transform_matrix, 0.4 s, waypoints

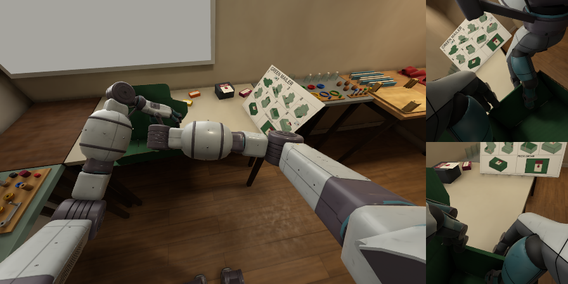R 681 66 42, 50 28 -82, 15 -96 -24, 15, tips 25 35 153, 30 69 155, 6 71 154. L 748 124 101, 18 -6 -98, -5 100 -7, 78, tips 21 -7 154, 30 -104 155, 6 -108 154. Base. Head -10 50. Camera 172 -14 618, 63 -11 -77, -17 -98 0
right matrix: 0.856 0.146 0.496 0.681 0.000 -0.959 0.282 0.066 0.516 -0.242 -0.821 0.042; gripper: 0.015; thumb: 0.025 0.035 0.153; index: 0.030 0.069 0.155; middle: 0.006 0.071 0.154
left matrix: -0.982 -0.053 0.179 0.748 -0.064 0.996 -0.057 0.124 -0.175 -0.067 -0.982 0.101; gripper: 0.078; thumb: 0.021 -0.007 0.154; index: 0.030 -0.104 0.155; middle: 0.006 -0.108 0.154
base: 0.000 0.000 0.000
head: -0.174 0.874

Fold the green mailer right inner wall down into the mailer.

right matrix: 0.857 0.144 0.494 0.683 -0.004 -0.958 0.286 0.065 0.515 -0.247 -0.821 0.043; gripper: 0.001; thumb: 0.028 0.045 0.150; index: 0.029 0.062 0.152; middle: 0.006 0.069 0.153
left matrix: -0.984 -0.049 0.171 0.748 -0.047 0.999 0.015 0.127 -0.171 0.007 -0.985 0.080; gripper: 0.074; index: 0.032 -0.097 0.156
